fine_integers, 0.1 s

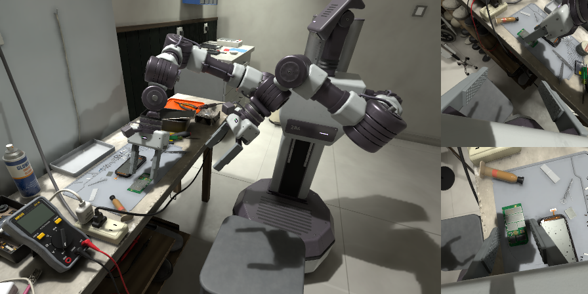R 548 -457 28, 45 3 -89, 6 -100 0, 57. L 472 -263 113, 34 -54 -77, -85 -53 0, 104. Camera 1000 -84 484, -81 -25 -53, -33 94 7
54810,-45749,2822,-30403,-914,-7270,5673,47198,-26332,11257,23462,-12975,8537,10400

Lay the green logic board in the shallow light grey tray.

54893,-45820,1289,-30440,-668,-7357,5673,47204,-26341,11248,23462,-12975,8534,10400
